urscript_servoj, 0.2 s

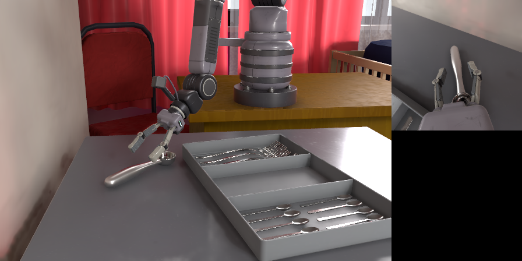R joints 8 77 89 18 -44 167, 601 -130 51, 77 -33 -55, -33 -94 11, 48. Camera 1304 245 336, -90 -33 -29, -35 94 -1
servoj([0.1418, 1.3494, 1.5533, 0.3221, -0.7638, 2.9215])
rq_move(122)

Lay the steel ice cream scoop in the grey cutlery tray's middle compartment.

servoj([0.1432, 1.4154, 1.4611, 0.3290, -0.7389, 2.9095])
